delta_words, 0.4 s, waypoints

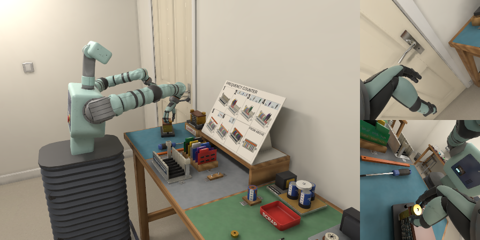R -73 564 1588, 0 100 0, -68 0 -73, 28, tips 13 19 104, 18 60 105, 3 60 105. L -187 511 1984, 0 100 0, -91 0 -41, 66, tips 13 0 104, 18 -78 105, 3 -79 106. Base. Camera 658, -1 33 94, 100 2 0

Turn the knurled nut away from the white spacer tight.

R right 0 close 9t500504500i500496500m500495500 L right 0 tipaway 0t500500500i500501500m500500500 B500500500
